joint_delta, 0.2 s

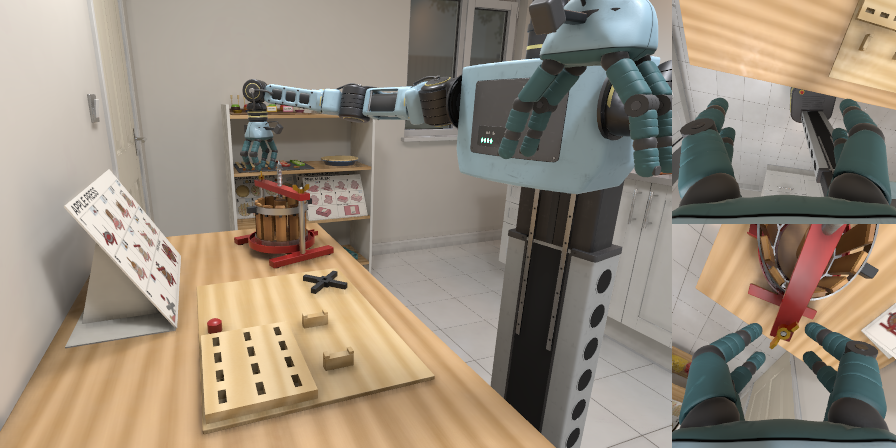R joints 71 82 -56 45 -103 99 113, 355 -713 1023, 0 1 -100, 88 47 0, 43, tips 18 -30 131, 19 29 131, -19 30 131, -19 -30 131. L joints 124 66 -98 109 -69 108 -45, 409 290 1167, 0 0 -100, 0 -100 0, 112, tips 19 66 131, 19 -66 131, -19 -66 131, -19 66 131. Torso joints 725. Base. Camera 814 512 1212, -49 -82 -28, -86 51 0

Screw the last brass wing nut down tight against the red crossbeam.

R528473499463464522149501t500500500i500501500m500501500r500499500 B500500500
